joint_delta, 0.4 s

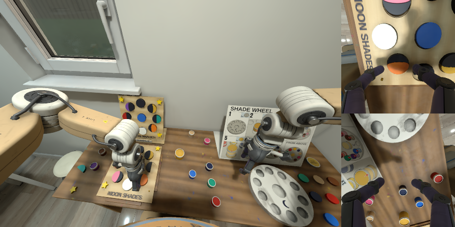R joints 106 48 -115 127 -73 1 17, 307 -301 146, 0 0 -100, -87 49 0, 52, tips 0 -35 146, 0 34 147. L joints 86 13 -113 115 -69 -14 5, 276 138 49, 0 0 -100, 100 -7 0, 55, tips 0 36 146, 0 -35 146. Torso joints 568. Base. Camera 101 -1 623, 72 1 -69, 1 -100 0

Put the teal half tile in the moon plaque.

R500500500500500500500501t500500500i500500500 L540701504584488510561502t500501500i500499500 B500500500
